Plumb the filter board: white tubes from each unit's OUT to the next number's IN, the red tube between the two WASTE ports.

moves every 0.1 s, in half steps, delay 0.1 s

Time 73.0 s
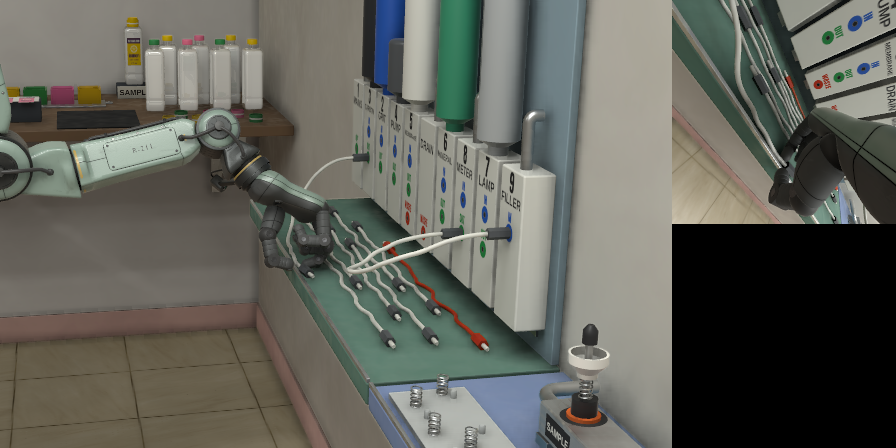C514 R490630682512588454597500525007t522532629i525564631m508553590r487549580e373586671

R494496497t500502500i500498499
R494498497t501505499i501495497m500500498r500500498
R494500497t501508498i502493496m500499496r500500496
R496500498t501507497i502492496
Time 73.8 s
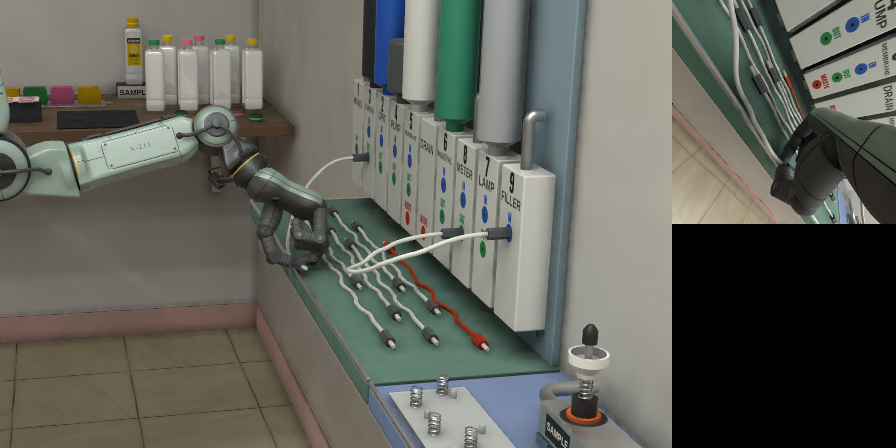C514 R489628682512588454597500525000t523539628i526559630m508552582r487549573e372586671

R507478502t500505499i501496498m500500496r500501497
R506484503t500504499i501497498r500501497
R501494501m500501498r500501498
Rr500501499
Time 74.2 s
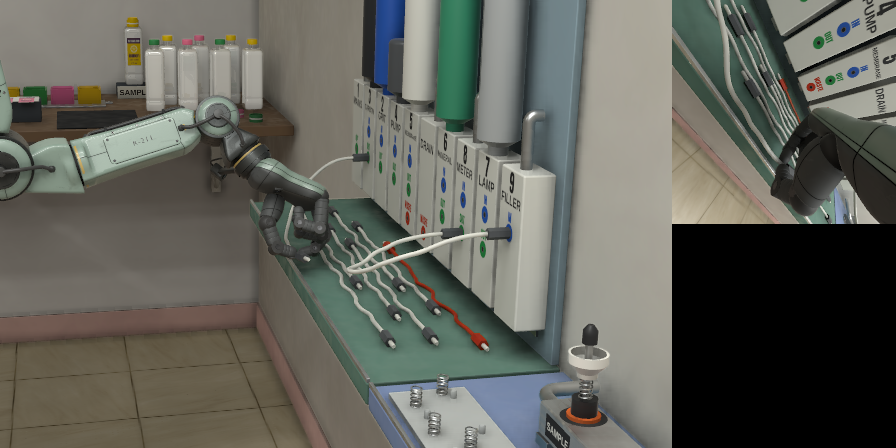C514 R490625682512588454597500525000t523539629i526559630m508553578r487550570e373586671

Rm500501500
hold
R501494499499498501500
R501486501494496505500
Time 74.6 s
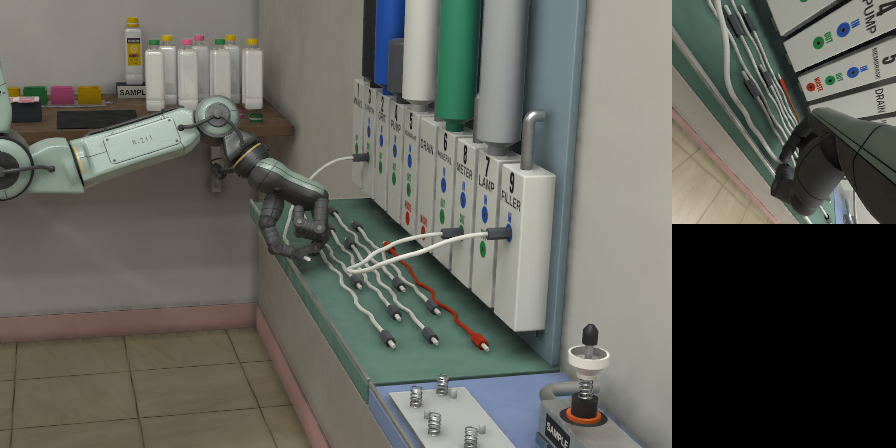C514 R490624682512587453596501526000t523539629i526559630m508553578r487551569e374586671

R505474511483488511500
R509466521473478518500
R513464531467472523500
R519466540463470524500
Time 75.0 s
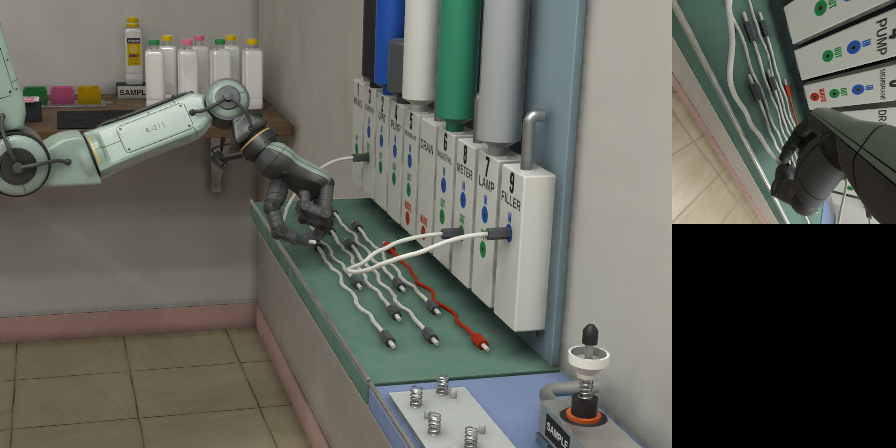C514 R491618686510579440591518538000t523539629i526559630m508553578r487551569e382584675

R520468544463472524500
R519468546463472524500
R520468547464472523500t500505498
R520468547464472523500
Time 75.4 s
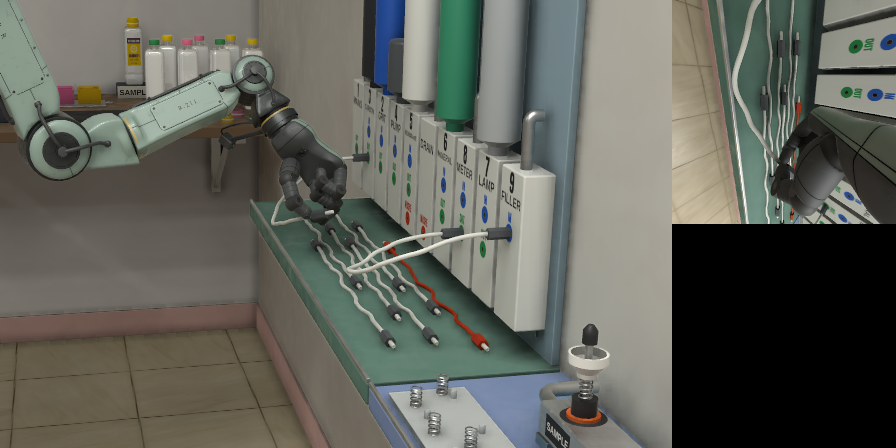C514 R497609696514558420573549548000t523539629i526559630m508553578r487551569e395579685

R520470547465470524500
R518470549465470524500
R518470549464472523500i500496497
R521472549464472523500t500506498i500495497m500500499
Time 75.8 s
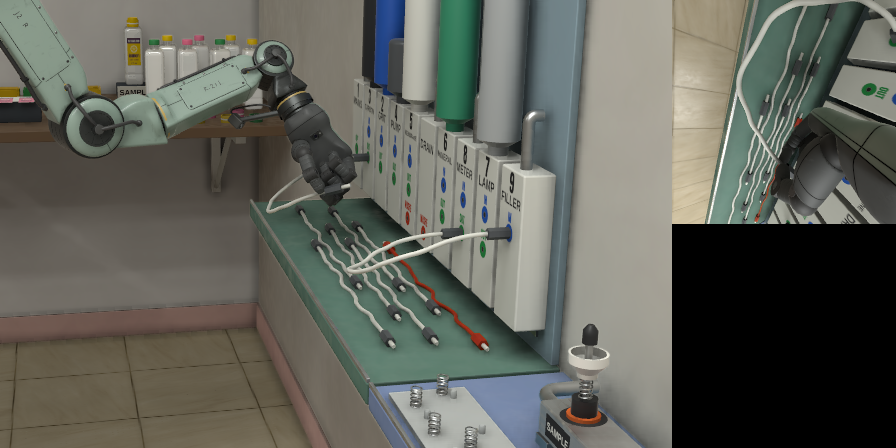C514 R501601706524537410551574544000t523539629i526559630m508553578r487551569e405572696

R523474547463472524500i501494496r500501499
R521474546464470523500i501495497m500501498
R520474544465470524500t500505498i501496497m500500501r499500500
R521474543465472524500i501495497r500499501
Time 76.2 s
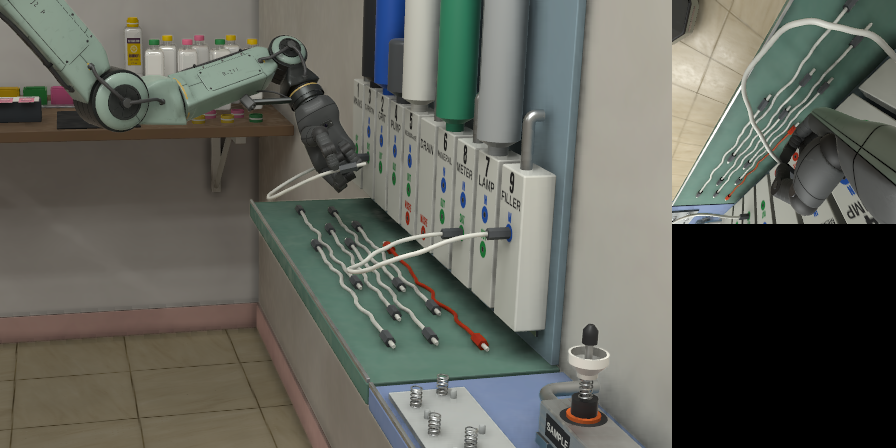C514 R506596715537519409530590532000t523539629i526560630m508554577r486551569e412563707

R526478539464472523500t500504498i501496497m500499503r500499503
R529484531465472522500m500500503
R526492519477480516500m500500503r500499502
R520496509491490508500
